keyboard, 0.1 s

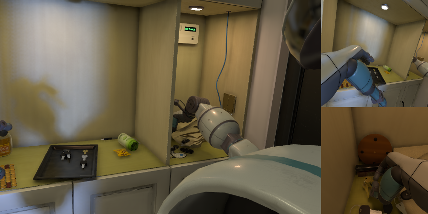R 46 443 1287, -46 88 -8, -18 0 98, 0, tips 25 46 133, 27 69 136, 9 56 78. L -363 258 595, 63 55 54, 35 42 -84, 119, tips 21 14 152, 30 -130 154, 6 -130 154. Camera 1516, 1 22 97, 100 -6 0

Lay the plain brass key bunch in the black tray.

R> d2 r6 s1
